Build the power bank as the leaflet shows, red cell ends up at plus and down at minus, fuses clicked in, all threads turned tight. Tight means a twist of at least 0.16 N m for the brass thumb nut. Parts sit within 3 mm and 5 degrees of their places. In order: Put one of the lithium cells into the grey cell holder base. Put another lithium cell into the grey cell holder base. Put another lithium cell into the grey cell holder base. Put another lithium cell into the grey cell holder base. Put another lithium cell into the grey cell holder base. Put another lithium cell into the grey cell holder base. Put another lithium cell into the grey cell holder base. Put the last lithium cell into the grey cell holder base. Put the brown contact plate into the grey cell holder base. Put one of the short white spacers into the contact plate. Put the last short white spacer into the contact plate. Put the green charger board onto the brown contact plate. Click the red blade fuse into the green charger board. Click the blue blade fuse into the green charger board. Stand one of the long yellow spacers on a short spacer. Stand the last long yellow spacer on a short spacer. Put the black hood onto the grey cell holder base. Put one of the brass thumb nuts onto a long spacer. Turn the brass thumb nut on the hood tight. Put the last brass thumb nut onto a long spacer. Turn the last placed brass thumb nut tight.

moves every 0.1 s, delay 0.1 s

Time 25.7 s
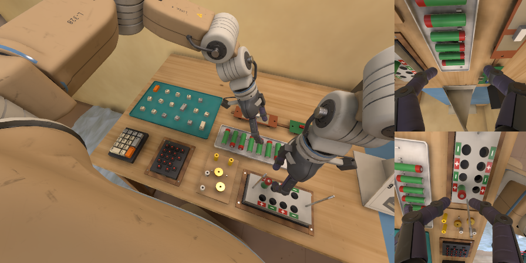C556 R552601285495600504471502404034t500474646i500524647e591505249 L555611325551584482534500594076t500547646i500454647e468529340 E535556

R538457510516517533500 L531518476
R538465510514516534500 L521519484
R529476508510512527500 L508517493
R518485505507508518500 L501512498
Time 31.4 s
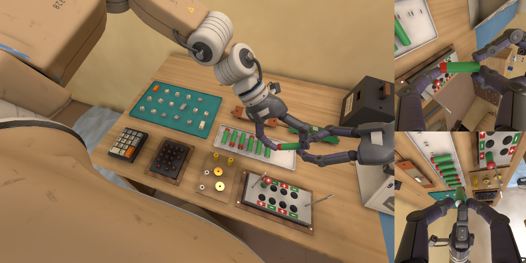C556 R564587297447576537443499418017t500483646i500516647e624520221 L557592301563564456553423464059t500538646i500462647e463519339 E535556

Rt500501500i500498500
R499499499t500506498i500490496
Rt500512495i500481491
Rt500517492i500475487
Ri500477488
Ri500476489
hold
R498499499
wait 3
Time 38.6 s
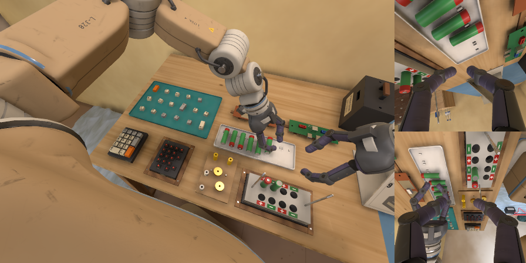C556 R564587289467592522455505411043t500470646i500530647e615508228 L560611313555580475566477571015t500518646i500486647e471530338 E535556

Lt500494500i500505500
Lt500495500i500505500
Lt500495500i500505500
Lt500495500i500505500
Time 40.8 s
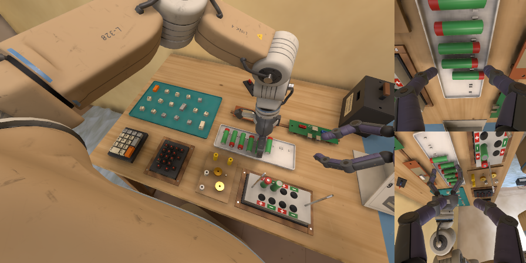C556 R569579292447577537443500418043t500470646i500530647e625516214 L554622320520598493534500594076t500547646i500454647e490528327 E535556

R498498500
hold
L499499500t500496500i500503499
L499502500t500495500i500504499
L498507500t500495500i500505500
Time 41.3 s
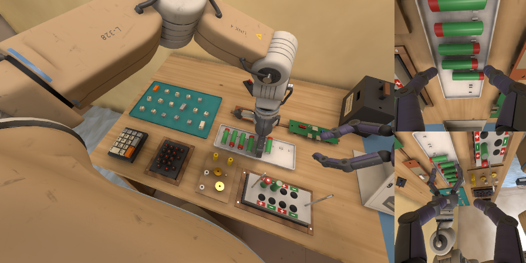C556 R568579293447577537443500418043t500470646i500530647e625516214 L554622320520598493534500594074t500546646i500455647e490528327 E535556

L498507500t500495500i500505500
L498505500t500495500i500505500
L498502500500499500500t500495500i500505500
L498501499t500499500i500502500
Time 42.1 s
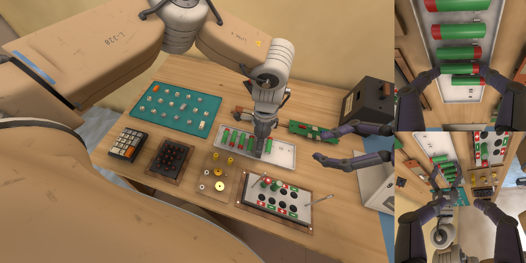C556 R568579293447577537443500418043t500470646i500530647e625516214 L554625320520598493533500594061t500539646i500461647e491530327 E535556

L498499500t500494499i500508499
L498492500t500489499i500516498
L498484500t500483497i500525495
L499478498500505498500t500482497i500526495
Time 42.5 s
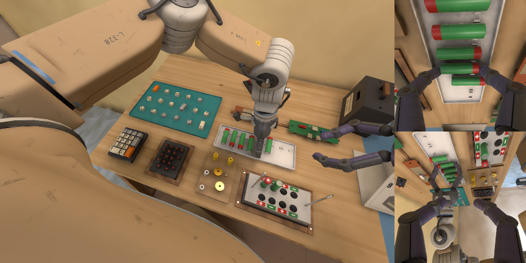C556 R568579293447577537443500418043t500470646i500530647e625516214 L554624320519598493533500594060t500538646i500462646e490530327 E535556

L499476496500511496500t500481496i500527494
L499476492500521491500
L499478488501532486500e480484511
L499479485503539483500e476487513
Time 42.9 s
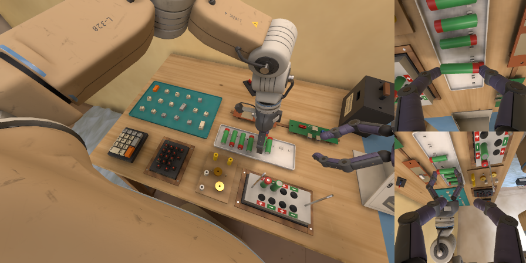C556 R568579293447576537443500418043t500470646i500530647e625516214 L554615319525596490548497588059t500538646i500462646e486524329 E535556

L499478484504543480500e475491513
L500477484506543477500
L500477484508542475500
L500478484510539474500
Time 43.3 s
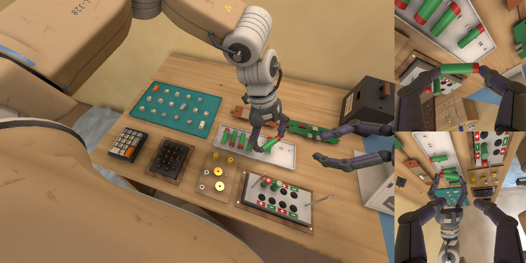C556 R568579293447576537443500418043t500470646i500530647e625516214 L555606312541588476585473545059t500538646i500462646e476519334 E535556

L501478484512538472500
L500479484513536471500
L500480485514533472500
L500484488512525477500e489502504
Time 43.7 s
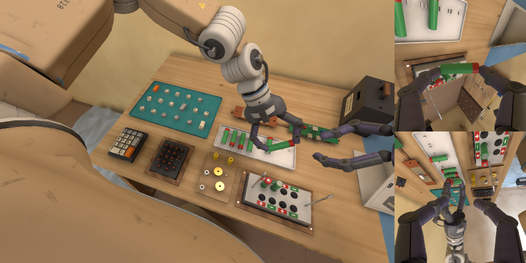C556 R568579293447577537443500418043t500470646i500530647e625516214 L556597305556574463577437491059t500538646i500462646e466519338 E535556

L500489491508516484500
L499493495504509491500
hold
L499499499500500499500
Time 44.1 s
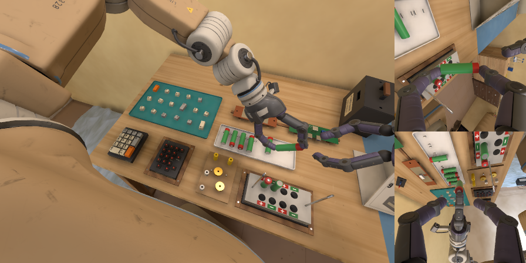C556 R568578293447577537443500418043t500470646i500530647e625516214 L556592301563564456553423464059t500538646i500462646e462519340 E535556

hold
hold
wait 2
R497502500t500506500i500494500
R495506502
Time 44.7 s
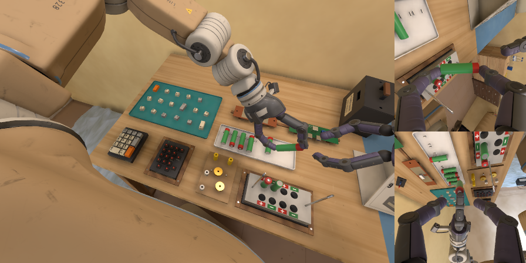C556 R568578293447577537443500418043t500470646i500530647e625516214 L556592301563564456552423464059t500538646i500462646e462519340 E535556

R492510505t500506500
R490513507t500506500i500494500
R489515507t500506500i500494500
R489515506t500506500i500494500
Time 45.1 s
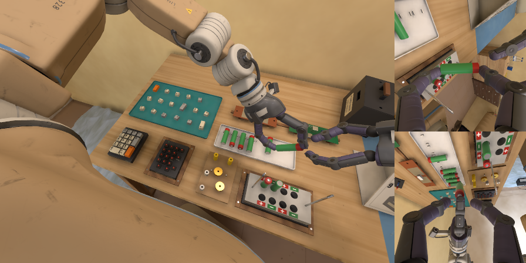C556 R566583295447577537443500418029t500477646i500523647e624518218 L556592301563564456552423464059t500538646i500462646e462519340 E535556

R491511505t500506500i500494500
R493507503t500505500i500494500
R496503501t500500499i500494500
Rt500502499i500499499
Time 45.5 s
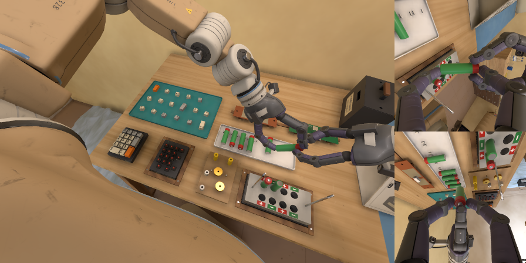C556 R562588297447577537443500418016t500484647i500516647e623521222 L556592301563564456552423464059t500538646i500462646e462519340 E535556

Rt500508497i500491496
Rt500515495i500483492
Rt500518492i500477489
Rt500517493i500477489
Lt500486498i500520496
L499498500t500495499i500507499
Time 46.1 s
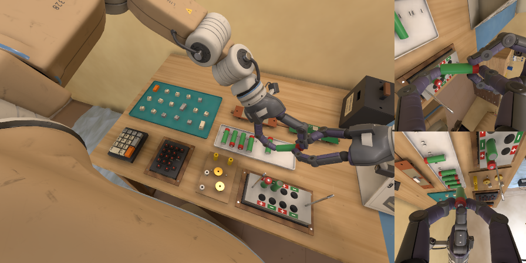C556 R562589297447577537443500418012t500486646i500514646e623522222 L556592301563564456552423463059t500538646i500462646e462519340 E535556

L498497501t500501500i500499500
L494493504t500503500i500497500
R499499498500500499500 L490489506t500505500i500496500
R499500496499498495500 L489489506500500501500t500508500i500493500
R498501491497496489500e489483512 L492494504499498502500t500506500i500495500
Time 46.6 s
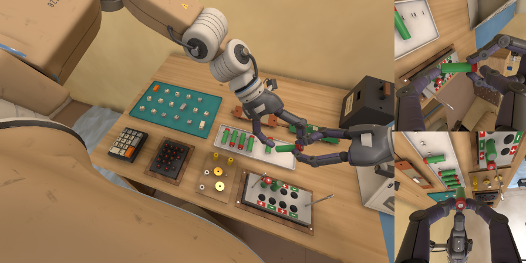C556 R562589297448577537443500418012t500486646i500514646e623521222 L555590303563564456552423464065t500541646i500459646e459518340 E535556

R497504483493491480500e478469522 L498502506495492508500
R496507476488487472500 L503510507490484514500
R496512474485485469500 L506517510486475521500
R497518473484484469500 L508522513483467525500
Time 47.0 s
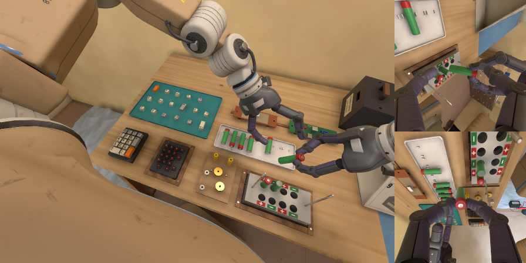C556 R561592291466591523454506411012t500486646i500514646e615511230 L554591306561568459564427476076t500547646i500454646e460517340 E535556

R498525478487487475500 L509525515482462527500
R498527485491491484500 L509525514483461526500
R499523491495495492500 L510525514484459525500
R499514496498498497500 L510524514486458522500e529511489
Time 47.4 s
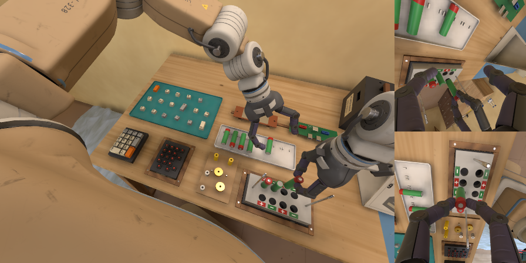C556 R562602281498600502473501404012t500486646i500514646e597506245 L557602312552580469585457532076t500547646i500454646e470521338 E535556

R500506498 L510524513488457521500
L509523512490459519500
L507522510492465515500
L505521507495475510500
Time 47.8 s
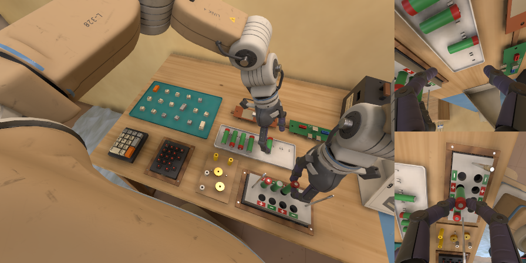C556 R562606281500600500475500403012t500486646i500514646e595508248 L561613318541589481558491581076t500547646i500454646e481527333 E535556

R499499499 L502518504498487505500
L500514501
L499507500501499500500
hold
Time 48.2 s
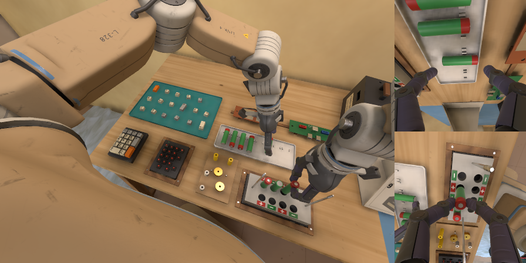C556 R562606281500600500475500403012t500486646i500514646e595508248 L562621321536592485537500593076t500547646i500454646e486532330 E535556

hold
hold
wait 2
R500498498
R501498498 L500498498
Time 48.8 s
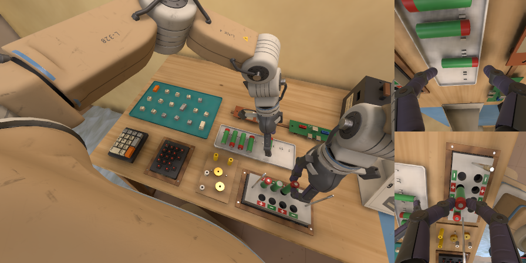C556 R562606281500600500475500403012t500486646i500514646e595508248 L562622321536592486537500593076t500547646i500454646e486533330 E535556

hold
R500499499
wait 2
R499501499t500513494i500480491 L498502500500499500500
R500504500500501501500t500511495i500483493 L498505500
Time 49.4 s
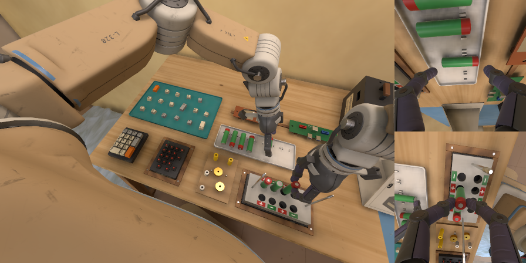C556 R562606280500600500475500403012t500486646i500514646e595508248 L563622321536592486537500593076t500547646i500454646e486533330 E535556

R500508500t500510496i500485494 L499506500
R500510500t500509497i500487495 L500504499
R499511499t500508497i500488495 L499502495
R499511499i500488496 L497500493
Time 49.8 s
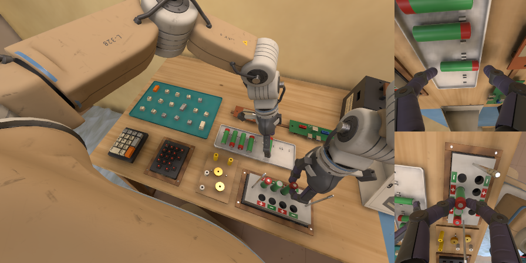C556 R562609281499600500474500404012t500486646i500515646e596510249 L562624321536592486536500593076t500547646i500454646e487535330 E535556

R499508499t500508497i500489496 L496498492
R499506499 L496498492
Rt500507497i500489496e498500501 L497499491
Ri500490496 L497499492
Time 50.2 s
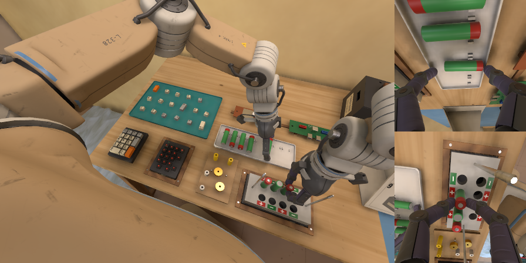C556 R562614281499600500474500404013t500485646i500515647e596514250 L561624318536592486536500593076t500547646i500454646e486535330 E535556

L497499494
L499498498
L500494501
L501490503
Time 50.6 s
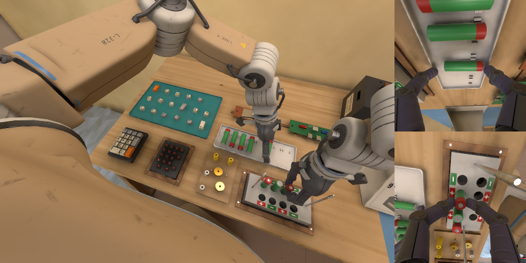C556 R562614281499600500474500404013t500485646i500515647e595513250 L561624316536592486536500593075t500547646i500455646e486534331 E535556

L500491503
hold
hold
hold
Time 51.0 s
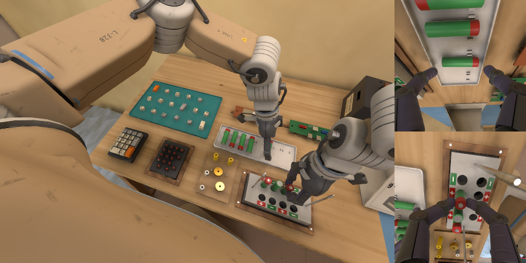C556 R562614281499600500474500404013t500485646i500515647e595513250 L561622318536592486536500593076t500547646i500454646e486533331 E535556

L499503500500502500500
L498506500500505500500
L497504497
L497500494
L496499492
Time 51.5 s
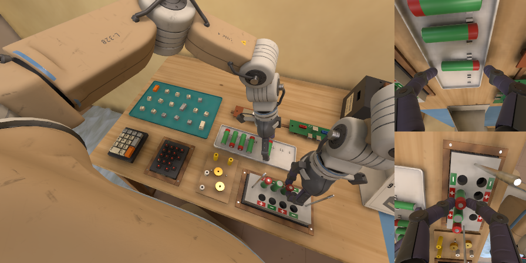C556 R562614281499600500474500404013t500485646i500515647e595513250 L561623317535592484540500592076t500547646i500454646e486534331 E535556

L496499493
L497499495
L499498498
L501495501
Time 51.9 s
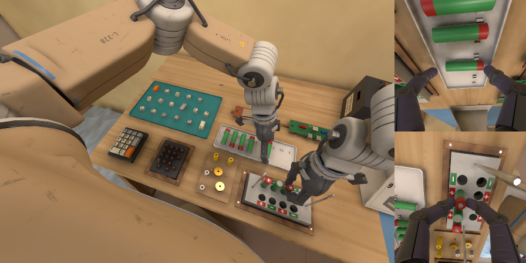C556 R562614281499600500474500404013t500485646i500515647e595513250 L560624315536592485540500592076t500547646i500454646e485534331 E535556

L502491504
hold
hold
hold
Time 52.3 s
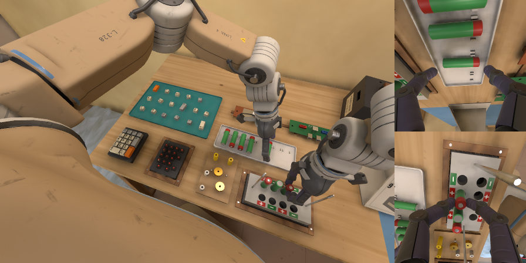C556 R562614281499600500474500404013t500485646i500515647e595513250 L560622316536592484540500592076t500547646i500454646e485533331 E535556

L499503499t500494500i500505500
L499507499500499500500
L499507499t500495500i500505500
L499504499t500495500i500505500
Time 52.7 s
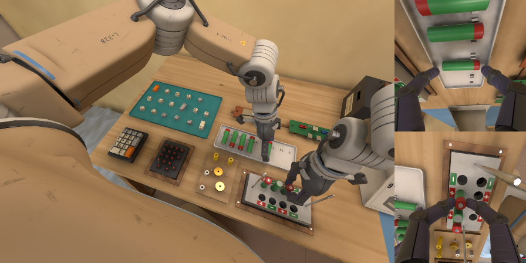C556 R562614281499600500474500404013t500485646i500515647e595513250 L560624316536592485539500592067t500542646i500458646e485534331 E535556

Lt500495500i500505500
L499500499t500495500i500505500
Lt500498500i500504500
Lt500496500i500507500
hold
Lt500495499i500507499
Rt500505498i500492497 Lt500493499i500510499
R500498499t500502499i500497499 Lt500488498i500518497
R500496499t500499500i500501500 L499498499t500482497i500526494
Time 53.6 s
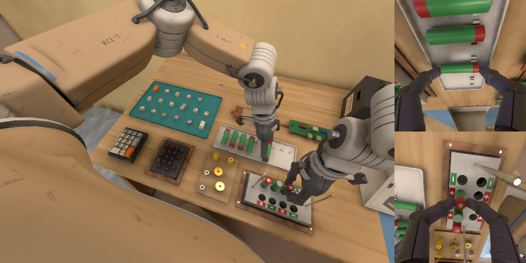C556 R562614281499600500474500404013t500485646i500515647e595513250 L560625316536592485539500592061t500539646i500461647e485535331 E535556

R500491499t500497500i500503500 L499491499e500494499
R499483499501500501500t500495500i500505500 L500483499t500481496i500526494e500488499
R501469501503502503500t500486500i500514500 L499478498498497499500e496486503
R504458504505505508500t500488500i500512500 L498477495494491499500i500527494e491491506
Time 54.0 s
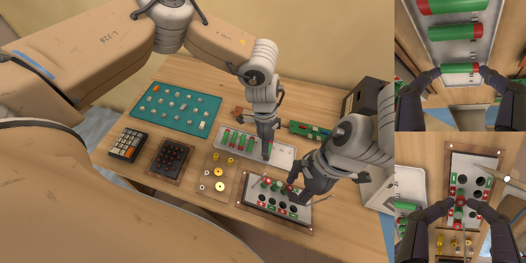C556 R562610281499600501474500403020t500482646i500518647e596510248 L560621316536592485539500592059t500538646i500462646e485532331 E535556

R508452510510510517500i500508500 L498474491486481498500
R511456514514514526500 L496477487479473499500
R515456518515516532500 L496474485473467499500
R515461517514515533500 L495473483470466500500
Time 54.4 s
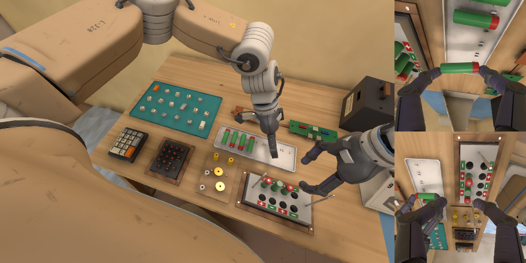C556 R565592285478596516460506408043t500470646i500529647e611506232 L560612313542588478516517597059t500538646i500462646e478531335 E535556

R511471513510512526500 L495472483468466502500
R507481509507508518500 L494472483466467503500
R502490505 L494473484467470504500
R500496502501501503500 L494475486468474505500e479515505
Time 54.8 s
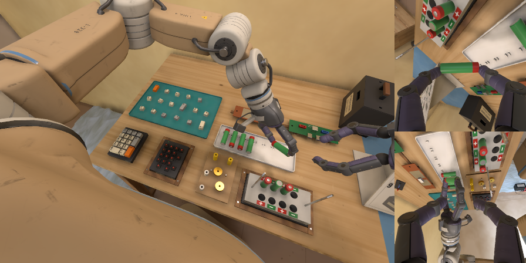C556 R568579292449578536444501417043t500470646i500530647e625515215 L558601306555576465470557576059t500538646i500462646e465537341 E535556

L496481489475481504500e485510503
L497488492483488503500
L499494496492495501500
L499497498
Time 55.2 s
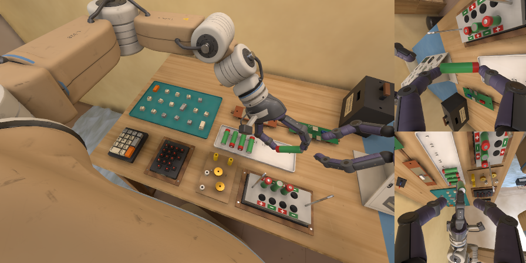C556 R569579292447576537443500418043t500470646i500530647e625516214 L557593301563565457448576539059t500538646i500462646e459542342 E535556

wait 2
L499499500500500500500
hold
R498499499
R497499499
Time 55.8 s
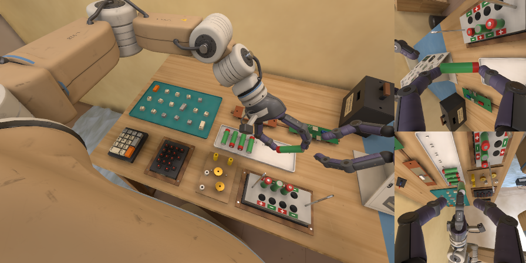C556 R569579292447577537443500418043t500470646i500530647e625516214 L557592301563564456447577537059t500538646i500462646e458543342 E535556

hold
hold
hold
R497502500t500505500i500495500
R495505501500500499500
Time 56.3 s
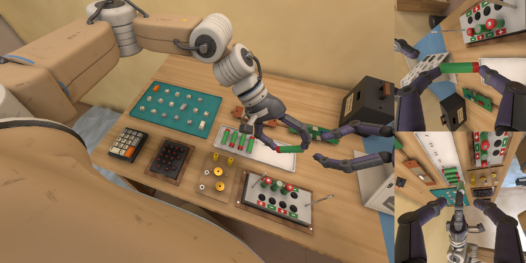C556 R568579292447577537443500418043t500470646i500529647e625516214 L557592301563564456447577537059t500538646i500462646e458543342 E535556

R492510502t500505500i500495500
R489513504500501499500t500505500i500494500 L499498499
R488515506t500505500i500495500e495505515
R489514506t500505500i500494500
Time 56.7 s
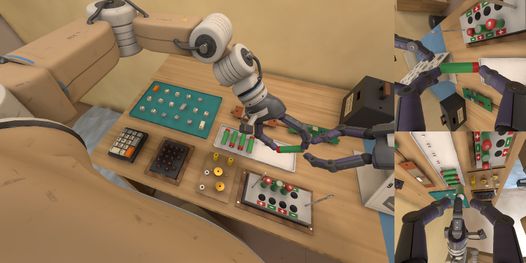C556 R565584294448577537443500418029t500477646i500523647e625518217 L557592301563564456447577537059t500538646i500462646e458543342 E535556

R491510505t500505500i500494500
R494507503t500505500i500494500
Rt500505500i500494500
R498500499t500505500i500494500
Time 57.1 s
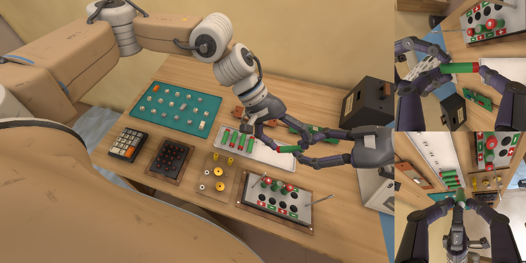C556 R562589296448577537442500418016t500483646i500516647e623520221 L557592301563564456447577537059t500538646i500462646e458543342 E535556

Rt500503499i500494498
Rt500509496i500485493
Rt500515493i500477489
Rt500516492i500477488
Rt500517493i500476489 Lt500486498i500520496
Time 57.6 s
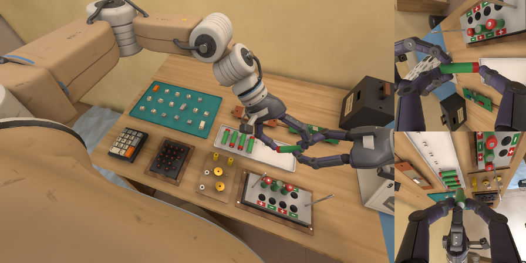C556 R562589296448577537442501418012t500485646i500514647e623520222 L557592301563564456447577537059t500538646i500462646e458543342 E535556

Lt500495499i500507499
L498498500t500501500i500499500
L494494502t500503500i500497500
R499499498499500499500 L491490505t500505500i500496500
R500500494497499495500 L490490506t500508500i500493500
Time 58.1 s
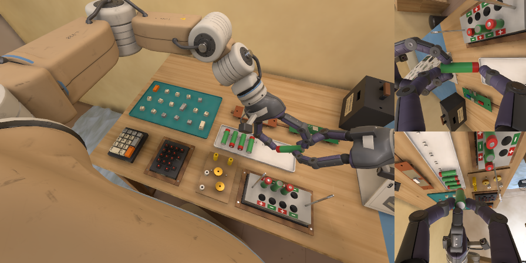C556 R562589296448577537442501418012t500485646i500514647e623520222 L556591301563564456447577537063t500540646i500460647e457542343 E535556

R502502489495497489500 L491493505501501500500t500506500i500495500
R505505479489494479500 L493499505507505501500t500503500
R508509471484492471500 L496507507515510502500
R509513468481491468500 L496515511523518504500
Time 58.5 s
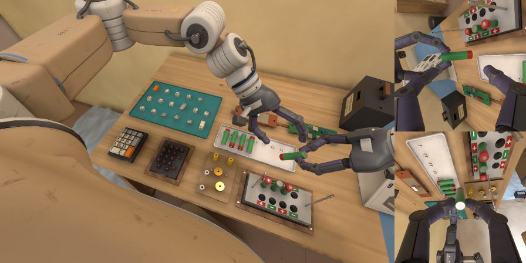C556 R563590291460587528446502416012t500486646i500514647e619514226 L553589304562566457448575541075t500547646i500455647e455540343 E535556

R509518470482492470500e453475539 L496521514530525505500
R507523479487495479500e465492532 L496524515532530507500
R504526487492497488500e479506524 L495525515531533509500
R501523493e491512515 L496525515529534511500
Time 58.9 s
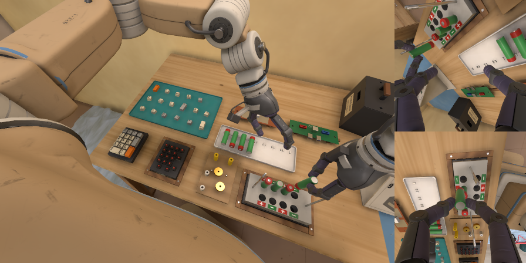C556 R568599279496600504457501410012t500486646i500514647e603504239 L551598310544584468465548580076t500547646i500454647e467530340 E535556

R500515497 L496525515526535513500
L495525515523536514500
R499500499 L495524514520534514500
L496523510514526512500
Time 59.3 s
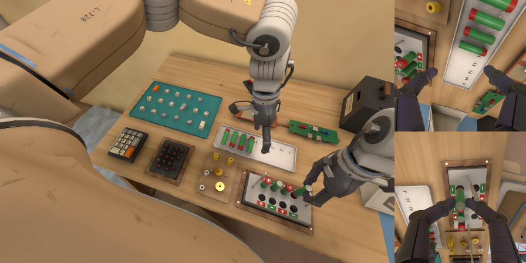C556 R569606278499600500458500409012t500486646i500514647e601508244 L548610318516598487508511599076t500547646i500454647e485523329 E535556

L497522507509519510500
L498518503505510505500
R499499500 L499513500
L499507499
